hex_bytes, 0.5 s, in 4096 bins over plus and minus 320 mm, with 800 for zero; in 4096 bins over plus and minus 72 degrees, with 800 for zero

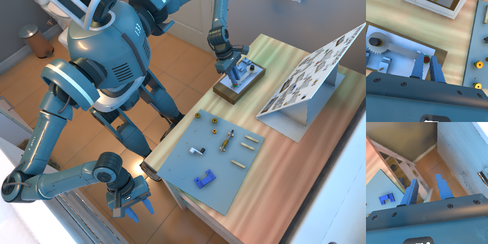R -208 735 126, 23 89 -39, -90 4 -44, 41. L 129 801 670, 34 90 -26, -60 0 -80, 15. Base. Camera 894, -10 86 51, 99 12 0

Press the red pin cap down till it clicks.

800800800800800800A1A8187FE8038017FC800F13800800800
